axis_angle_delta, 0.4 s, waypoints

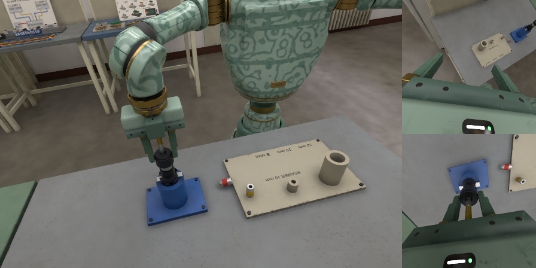R 571 -420 1026, 0 -1 -100, -13 99 -1, 40. L 437 225 1223, 56 -38 -73, -55 -84 2, 110. Base. Camera 943 -342 1363, -78 2 -62, 9 99 -9

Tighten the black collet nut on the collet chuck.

right position: -0.1 -0.2 -0.2; rotation: -0.26 0.03 -0.96 1.4; gripper: 5.0
left position: 0.0 0.0 0.0; rotation: 0.17 -0.98 0.06 0.1
base: 0.0 0.0 0.0
